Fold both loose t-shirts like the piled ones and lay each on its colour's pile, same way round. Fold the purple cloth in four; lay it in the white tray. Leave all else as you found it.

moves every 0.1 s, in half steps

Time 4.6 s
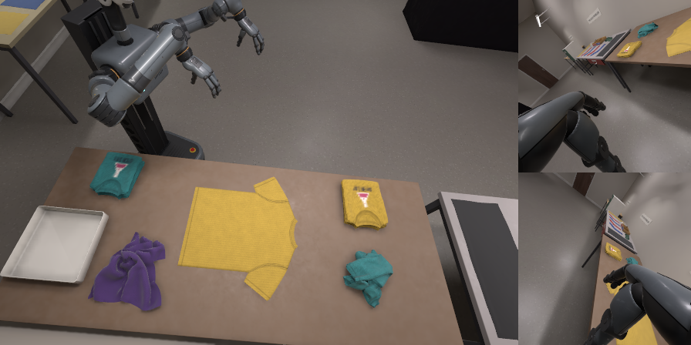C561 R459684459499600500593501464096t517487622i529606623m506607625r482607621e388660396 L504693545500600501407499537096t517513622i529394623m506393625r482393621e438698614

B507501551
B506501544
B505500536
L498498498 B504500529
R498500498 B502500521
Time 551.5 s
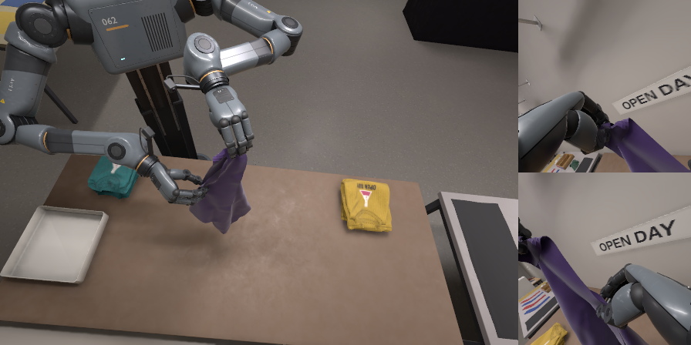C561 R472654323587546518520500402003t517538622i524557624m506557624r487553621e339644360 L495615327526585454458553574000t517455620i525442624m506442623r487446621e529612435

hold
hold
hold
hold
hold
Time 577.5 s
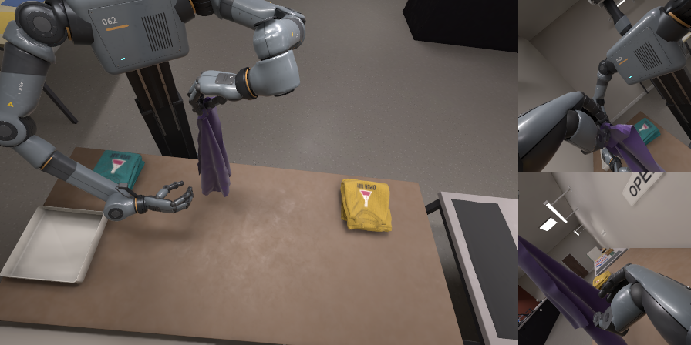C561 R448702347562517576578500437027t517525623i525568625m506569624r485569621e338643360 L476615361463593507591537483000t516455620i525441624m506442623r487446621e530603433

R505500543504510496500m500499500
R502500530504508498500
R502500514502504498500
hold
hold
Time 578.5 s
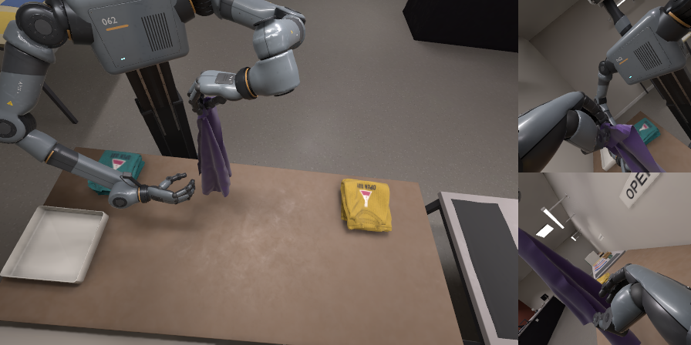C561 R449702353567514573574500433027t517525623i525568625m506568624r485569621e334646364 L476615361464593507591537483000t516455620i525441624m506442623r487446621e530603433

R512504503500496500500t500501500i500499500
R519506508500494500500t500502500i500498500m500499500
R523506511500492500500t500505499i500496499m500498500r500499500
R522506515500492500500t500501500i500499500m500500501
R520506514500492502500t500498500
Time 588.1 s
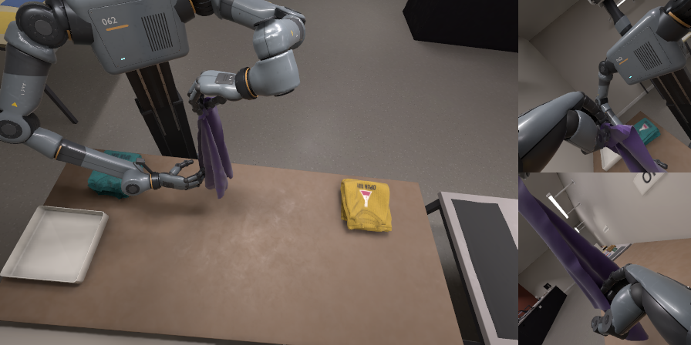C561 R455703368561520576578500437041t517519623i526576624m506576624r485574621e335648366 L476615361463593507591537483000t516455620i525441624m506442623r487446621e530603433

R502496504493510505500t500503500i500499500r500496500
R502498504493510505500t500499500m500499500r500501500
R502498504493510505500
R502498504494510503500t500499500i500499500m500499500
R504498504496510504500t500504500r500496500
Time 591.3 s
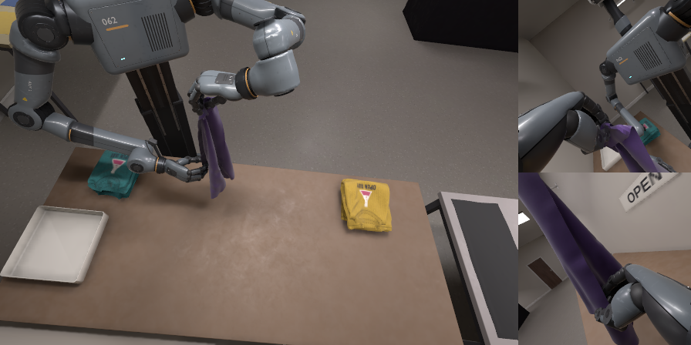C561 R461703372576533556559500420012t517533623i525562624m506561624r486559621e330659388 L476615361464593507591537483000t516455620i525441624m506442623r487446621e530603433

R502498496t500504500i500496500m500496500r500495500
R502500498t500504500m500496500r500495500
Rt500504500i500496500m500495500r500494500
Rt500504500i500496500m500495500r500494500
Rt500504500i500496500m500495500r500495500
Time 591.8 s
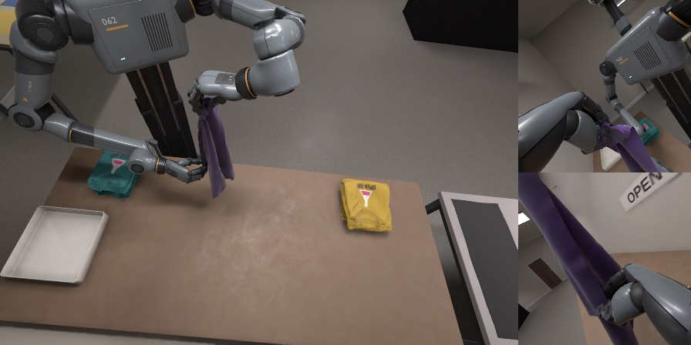C561 R462703372576533556559500420000t517539624i524557624m506554624r487551621e330659387 L476615361464593507591537483000t516455620i525441624m506442623r487446621e530603433

Rt500504500i500496500m500495500
Rt500505500i500495500m500495500
Rt500506500i499495500m500495500
Rt500505499i499494499
Rt501511497i499493498m500495498
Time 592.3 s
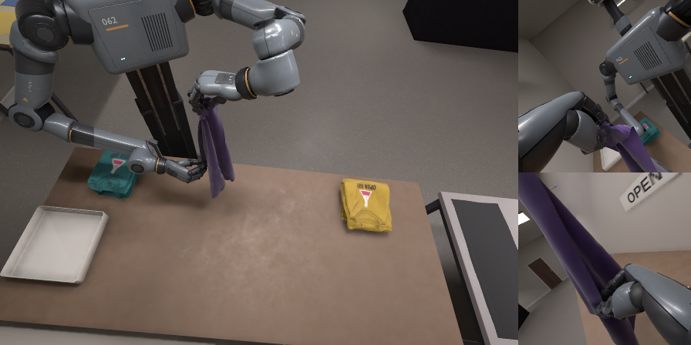C561 R462703372576533556559500420000t517539625i524553626m506551626r487548621e330659387 L476615361464593507591537483000t516455620i525441624m506442623r487446621e530603433

Rt502523492i499487495m500492496
Rt504533486i498482492m500489494
Rt504534484i498481491
Rm500489494
hold
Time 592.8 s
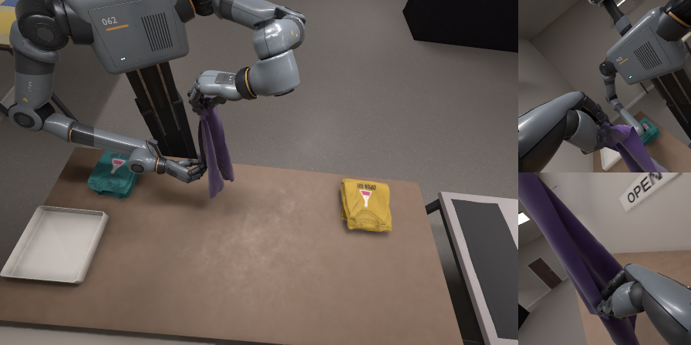C561 R462703372576533556559500420000t517542625i524553625m506550626r487548621e330659387 L476615361464593507591537483000t516455620i525441624m506442623r487446621e530603433

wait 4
R498498498
R489496487498502502500 L504500500500498500500
R479490475496504504500 L508500501500496500500
R466484462493504507500 L514500504500494500500
R457480451491506511500 L517502506500492500500
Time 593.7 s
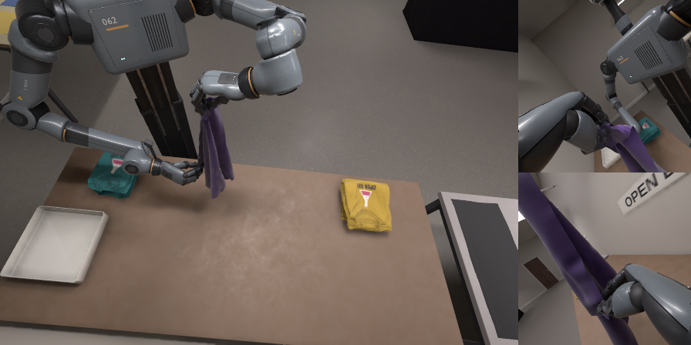C561 R457701367576537554558500418000t517542624i524553625m506550626r487548621e327656386 L478615362463593506592537485000t516455620i525441624m506442623r487446621e530603435

R456476446489506511500 L520502504500492498500
R458474449489506511500 L520502504500492498500
R461472453491506511500 L520502504500492498500
R465470454491506511500 L520504502500492500500
R469470456490506513500 L520502500500490500500
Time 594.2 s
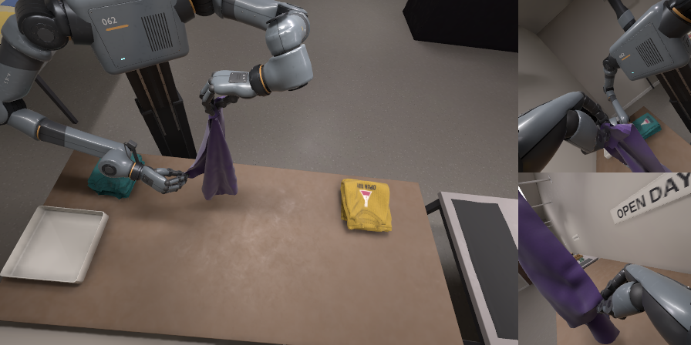C561 R446695353574549545553498415000t517542624i524553625m506550626r487548621e318646381 L484616362464593503593536493000t516455620i525441624m506442623r487446621e532603439

R473468459488506513500 L520502500500490498500
R476464461486506514500 L522504501500490498500
R478464465486504516500 L522504501500490498500
R480460467484504516500 L520504498500490500500
R482458468484502516500 L520504498500490500500e504494515
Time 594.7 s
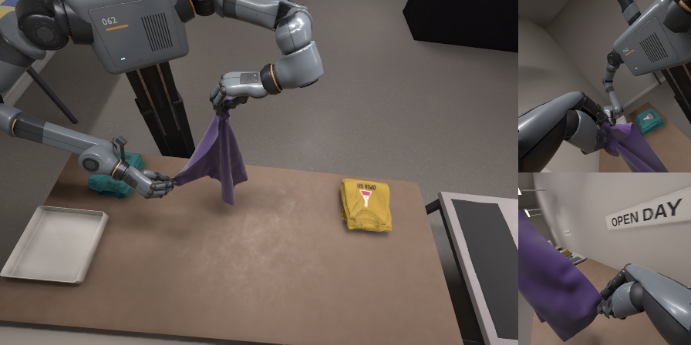C561 R440687343569563536550495413000t517542624i524553625m506550626r487548621e313634376 L489617362465594500594535501000t516455620i525441624m506442623r487446621e533603443

R483456470484502516500 L522504499500490498500e504494515
R485454470484504516500 L522504499500490498500e504492515
R487454470486504516500 L522506499500490498500
R491452471486504518500 L520506498498490500500
R495452471484502518500 L522506499500488500500
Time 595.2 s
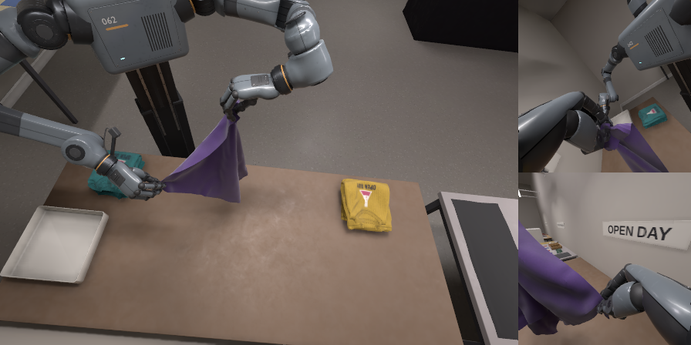C561 R435675334559577524548490413000t517543624i524553626m506550626r487548621e311619368 L495619362466594497594534510000t516455620i525441624m506442623r487446621e534602447

R499452472484502516500 L523506497500488498500
R501452474484502516500 L523506497500488498500
R499450474484502516500e513454477 L523508497500486498500
R499446474482502516500e512454479 L523508495500486498500
R501446474484502518500 L523506495500486500500
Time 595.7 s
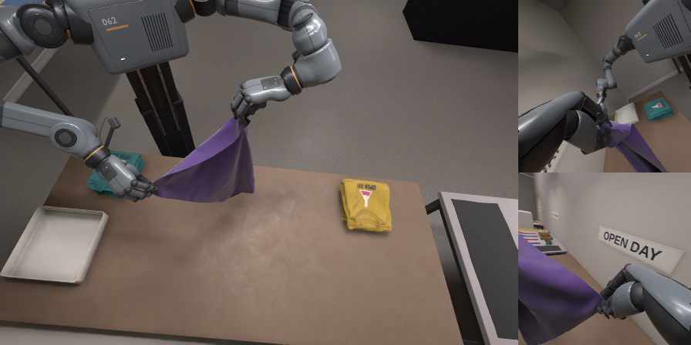C561 R434661326544589509549484414000t517543624i524553626m506550626r487548621e313607362 L502621360468594492592533522000t516455620i525441624m506442623r487446621e535602451

R501446476484502518500 L523508495500486500500
R501446476484502516500 L523510493500486498500
R503442476484502514500 L521510492500486498500
R503440476484502514500 L519510492500486498500
R505440476484500514500 L519512490500486500500
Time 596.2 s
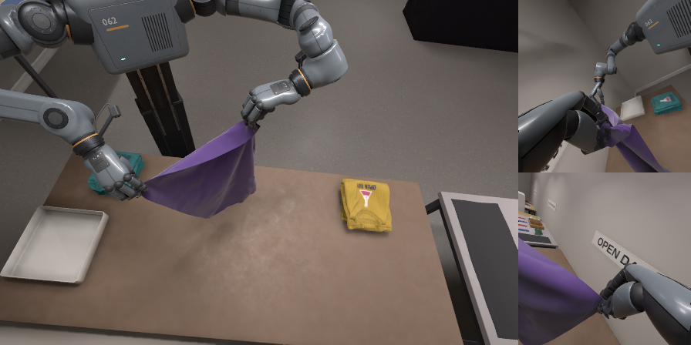C561 R434646318530595495550480416000t517543624i524553626m506550626r487548621e317600358 L508623358470595489589532534000t516455620i525441624m506442623r487446621e536602454

R509438477484500514500 L520512488500486500500
R513436477484502512500 L520514486500486498500
R517436478486502513500 L518514484500486498500
R514448482489500511500 L514512487500488498500
R510462487491500507500 L509508491500490500500
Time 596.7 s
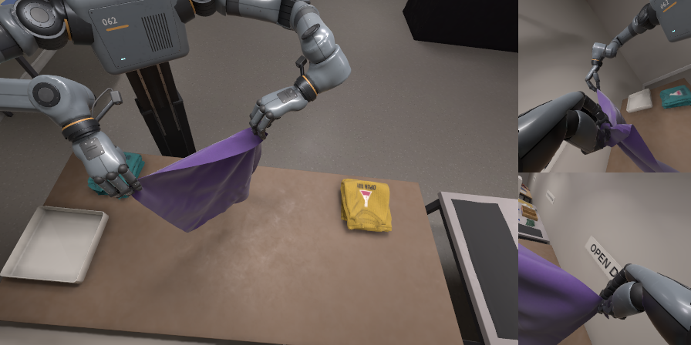C561 R437631312519597483552475418000t517543624i524553626m506550626r487548621e324597353 L513627354473595485584531545000t516455620i525441624m506442623r487446621e536603455

R503478492 L504504496e501492506
Re502492498 Le502492504
hold
hold
hold
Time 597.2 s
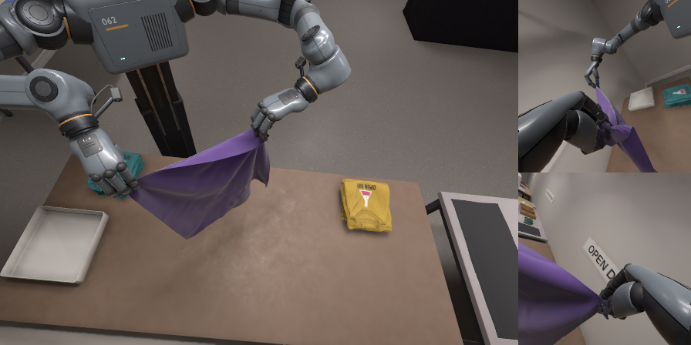C561 R437628311517597481552474419000t517543624i524553626m506550626r487548621e325596352 L513628354473595485583531547000t516455620i525441624m506442623r487446621e536602455

hold
hold
hold
hold
hold
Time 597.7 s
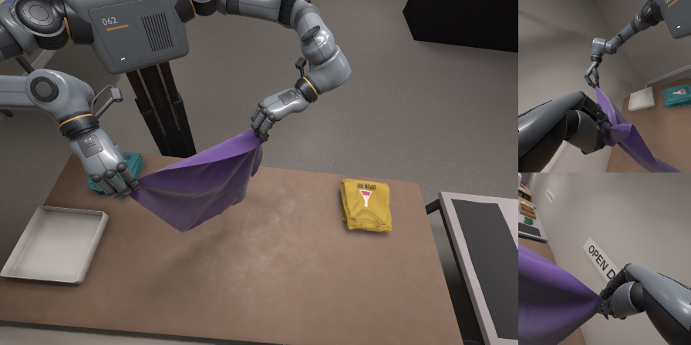C561 R437628311517597481552474419000t517543624i524553626m506550626r487548621e325596352 L513628354473595485583531547000t516455620i525441624m506442623r487446621e536602455

hold
hold
hold
hold
hold
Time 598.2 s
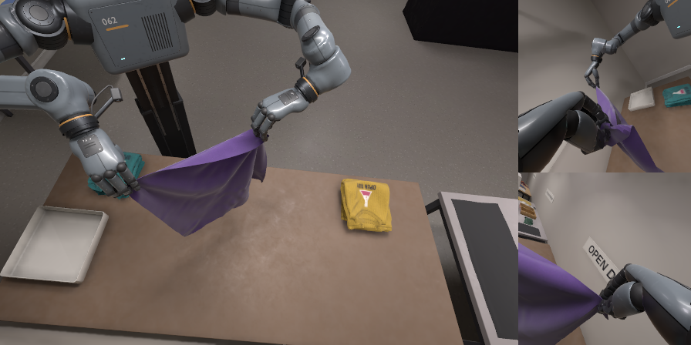C561 R437628311517597481552474419000t517543624i524553626m506550626r487548621e325596352 L513628354473595485583531547000t516455620i525441624m506442623r487446621e536602455

hold
hold
hold
hold
hold
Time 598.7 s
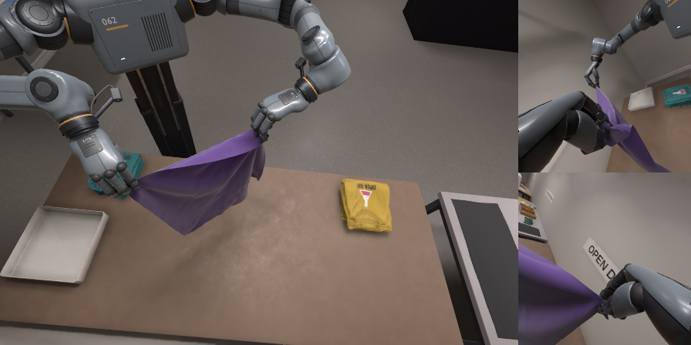C561 R437628311517597481552474419000t517543624i524553626m506550626r487548621e325596352 L513628354473595485583531547000t516455620i525441624m506442623r487446621e536602455

hold
hold
hold
hold
hold
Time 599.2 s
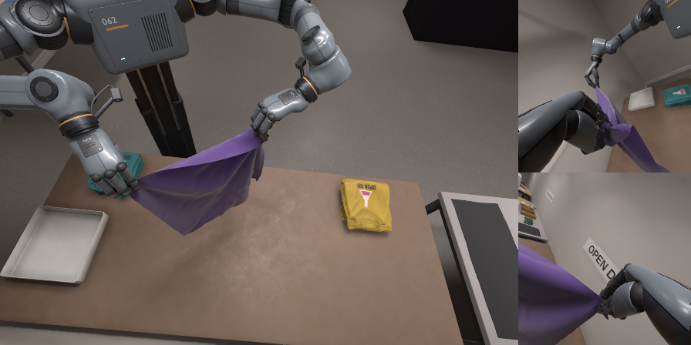C561 R437628311517597481552474419000t517543624i524553626m506550626r487548621e325596352 L513628354473595485583531547000t516455620i525441624m506442623r487446621e536602455

hold
hold
hold
hold
hold
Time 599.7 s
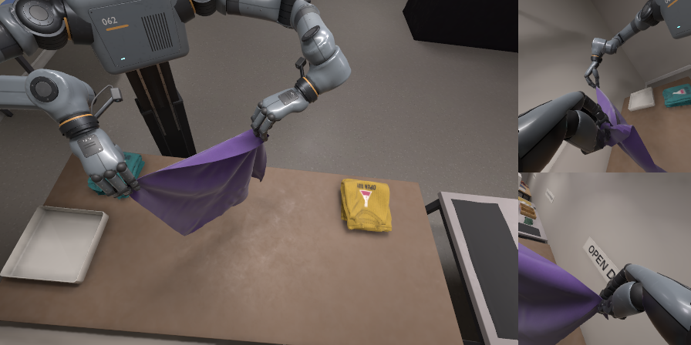C561 R437628311517597481552474419000t517543624i524553626m506550626r487548621e325596352 L513628354473595485583531547000t516455620i525441624m506442623r487446621e536602455

hold
hold
hold
hold
hold
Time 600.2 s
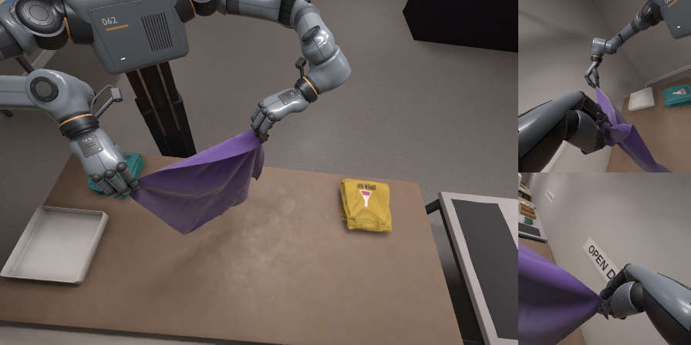C561 R437628311517597481552474419000t517543624i524553626m506550626r487548621e325596352 L513628354473595485583531547000t516455620i525441624m506442623r487446621e536602455

hold
hold
hold
hold
hold
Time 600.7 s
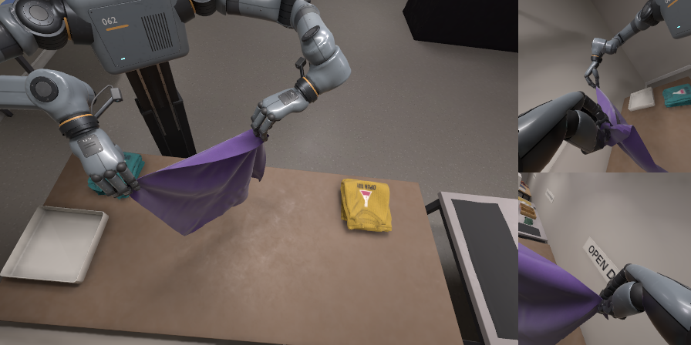C561 R437628311517597481552474419000t517543624i524553626m506550626r487548621e325596352 L513628354473595485583531547000t516455620i525441624m506442623r487446621e536602455

hold
hold
hold
hold
hold
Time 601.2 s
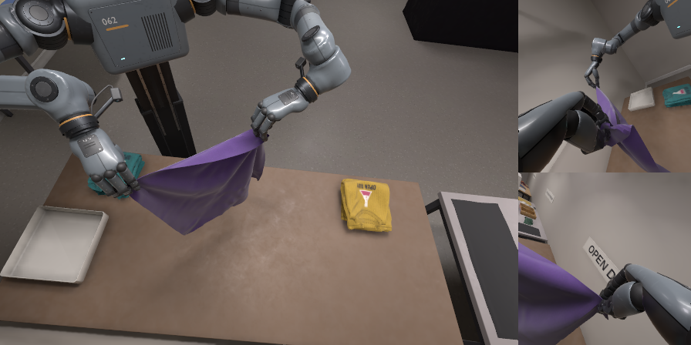C561 R437628311517597481552474419000t517543624i524553626m506550626r487548621e325596352 L513628354473595485583531547000t516455620i525441624m506442623r487446621e536602455

hold
hold
R499506508502498502500 L499508508
R496514516505498507500 L496518516500500498500
R493522523509496509500 L493528525500502498500
R493526529511494511500 L492534531
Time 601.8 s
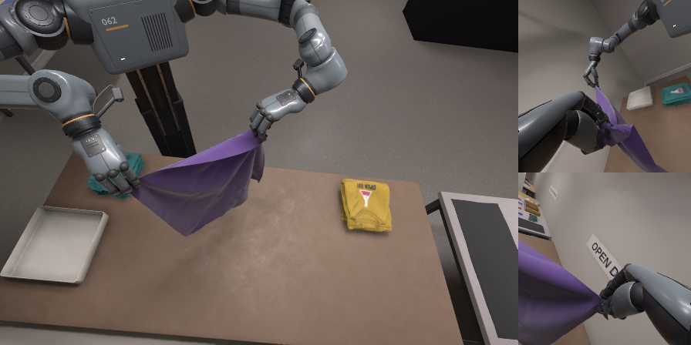C561 R436631314514598484555479419000t517543624i524553626m506550626r487548621e325596352 L513631357474595485583530546000t516455620i525441624m506442623r487446621e536603459

R492530531513494512500 L492538535502502498500
R492532531513496512500 L492538535
R490534531513496512500 L492540533
R490532531513494512500 L492540533500502498500
R492532531513494512500 L490538533
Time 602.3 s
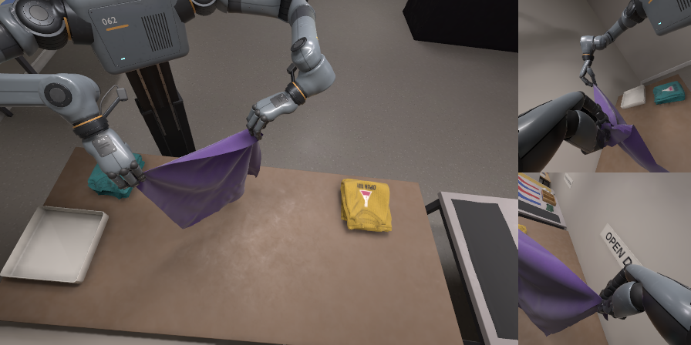C561 R434639323504600496560495420000t517543624i524553626m506550626r487548621e325597352 L511642366475596486584529545000t516455620i525441624m506442623r487446621e536604468

R492532531513494512500 L490536535502502498500
R490532531513494512500 L490538535e497494526
R490532531513496512500 L488538533502502500500e497494524
R490534531509496509500 L488538533502504500500e497494522
R490534533507496507500 L490538533504506500500
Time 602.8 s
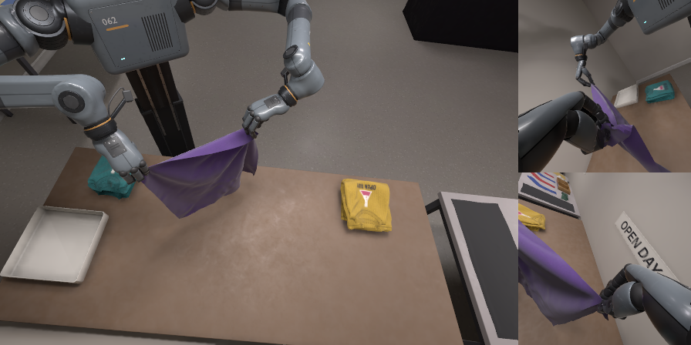C561 R431648332494600507564509423000t516543624i524553626m506550626r487548621e326599351 L508653375475596488586527544000t516455620i525441624m506442623r487446621e536603475

R488534533505496507500 L490538533504506500500
R488534533505496507500 L488538533504504502500
R490536535505496505500e497556506 L488538533504504502500
R492534535505496505500e500626516 L488536535504506502500
R488536533507496507500e512670534 L488538535504506500500
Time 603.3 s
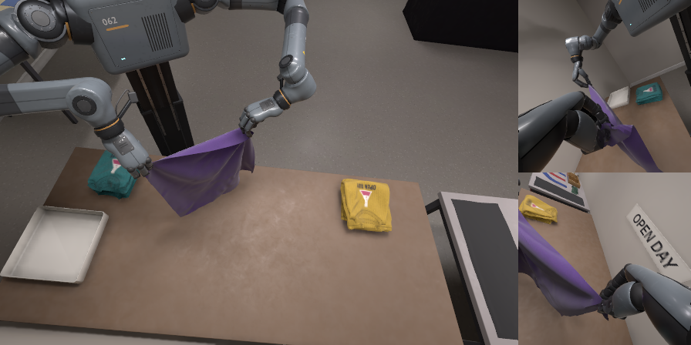C561 R428658341489599512566516427000t516543624i524553626m506550626r487548621e326613353 L505663384473596493587527541000t516455620i525441624m506442623r487446621e535603480

R486536531507498507500e524670551 L486538533504506500500
R486536531505498507500e531650564 L486538533504506502500
R486534533503498506500e534624570 L488536533504504502500
R491528529504498504500e527588560 L491530527504504500500
R494520519504498504500e519554541 L494520519
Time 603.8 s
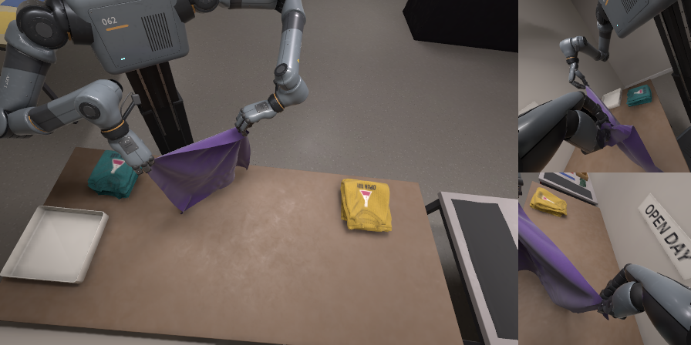C561 R425666349485597517566522429000t516544624i524553626m506550626r487548621e332649369 L502672392472596497588527538000t516455620i525441624m506442623r487446621e534604483

R497512510e512526520 L495510509
R500504502500498502500e505508507
hold
hold
hold
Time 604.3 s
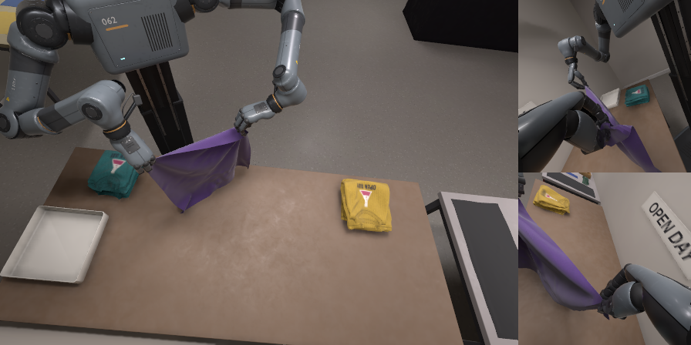C561 R424668350483597518567524430000t516544624i524553626m506550626r487548621e334652371 L501674394472596498589527537000t516455620i525441624m506442623r487446621e534604483

hold
hold
hold
hold
hold
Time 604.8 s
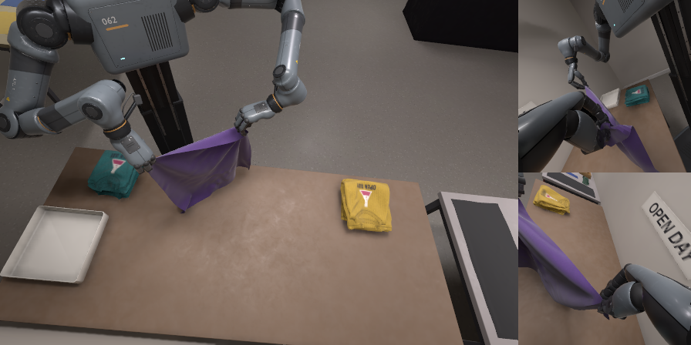C561 R424668351483597517567524430000t516544624i524553626m506550626r487548621e334652371 L501674394472596498589527537000t516455620i525441624m506442623r487446621e534604483

hold
hold
hold
hold
hold
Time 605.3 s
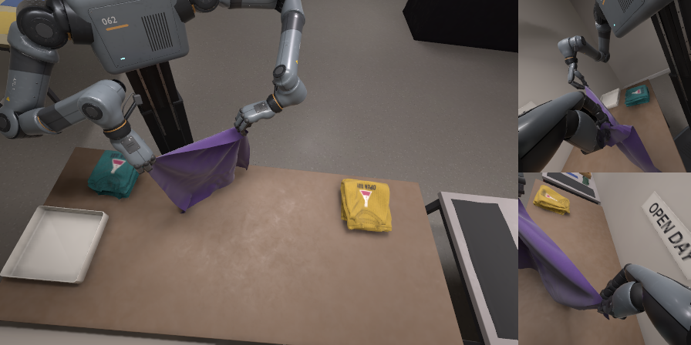C561 R424668351483597517567524430000t516544624i524553626m506550626r487548621e334652371 L501674394472596498589527537000t516455620i525441624m506442623r487446621e534604483

hold
L500500500
hold
hold
hold
